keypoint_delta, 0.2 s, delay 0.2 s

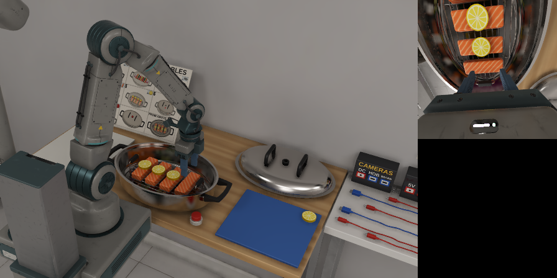R -28 955 1244, 0 100 -1, 46 1 89, 56. Base. Camera 1067, 2 56 83, 100 -4 0

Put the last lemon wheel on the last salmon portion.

R601490470498501496502501504 B500500500
